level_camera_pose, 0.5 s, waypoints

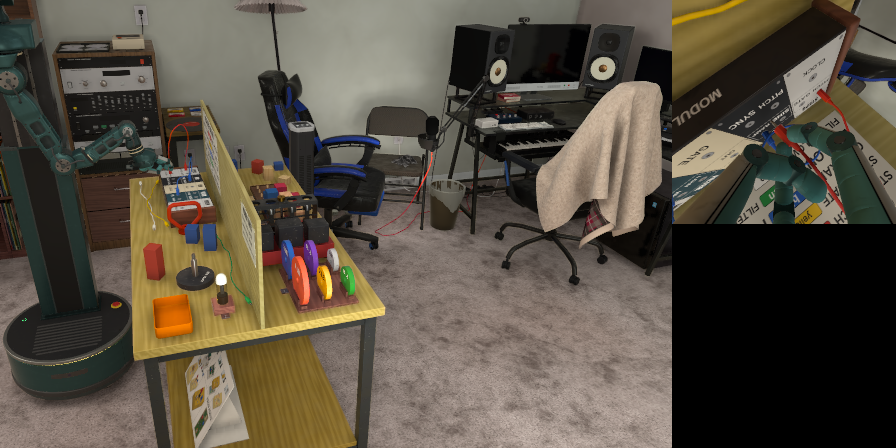R -679 863 2186, 58 61 54, 29 -77 57, 20, tips 0 28 103, 11 6 150, -11 7 150. Base. Camera 1792, 1 45 89, 100 -3 0
R330716797558561554529423557020t500500500i500500500m500500500 B500500500

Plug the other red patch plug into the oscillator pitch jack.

R332718800559556559533418546005i488493493m512493493
